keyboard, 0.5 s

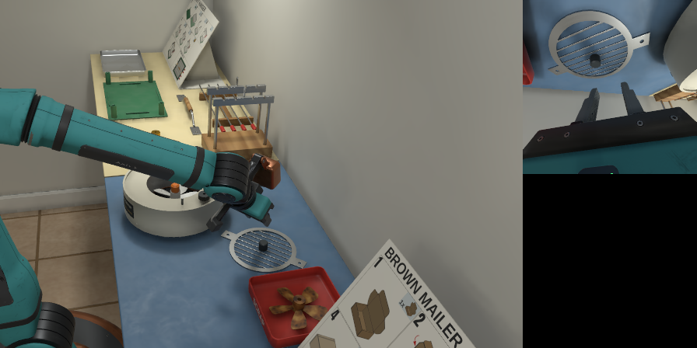R 51 745 996, 34 79 51, -83 0 56, 40. Camera 837, 4 53 85, 100 -8 0

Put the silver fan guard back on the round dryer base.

> d6 f27 s4 q4
